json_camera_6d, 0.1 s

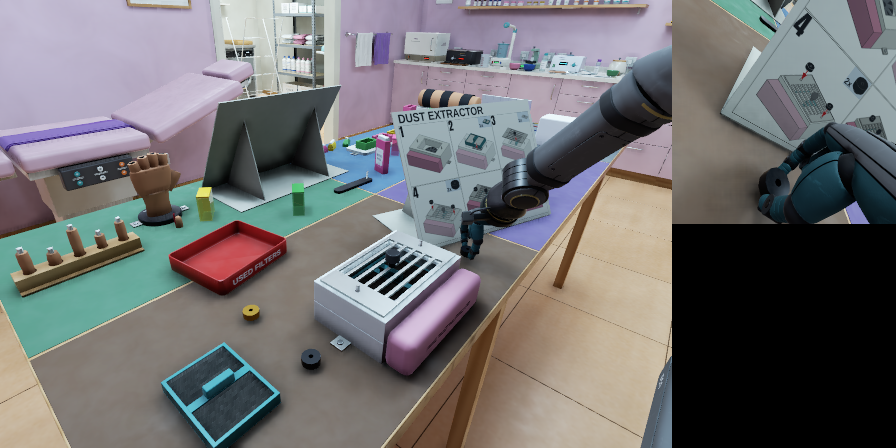R 269 53 758, -2 88 48, -6 -48 88, 12, tips 13 23 104, 12 58 105, 5 38 53. Base. Camera 428, 2 -88 -47
{"arm": {"position": [0.269, 0.053, 0.758], "rotation": [-0.998, 0.012, -0.063, -0.061, -0.476, 0.878], "gripper": 0.012, "thumb": [0.013, 0.023, 0.104], "index": [0.012, 0.058, 0.105], "middle": [0.005, 0.038, 0.053]}, "base": [0.000, 0.000, 0.000]}

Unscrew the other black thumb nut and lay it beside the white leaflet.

{"arm": {"position": [0.269, 0.057, 0.760], "rotation": [-0.998, 0.012, -0.063, -0.061, -0.476, 0.877], "gripper": 0.000, "thumb": [0.014, 0.035, 0.101], "index": [0.014, 0.049, 0.102], "middle": [0.005, 0.038, 0.053]}, "base": [0.000, 0.000, 0.000]}
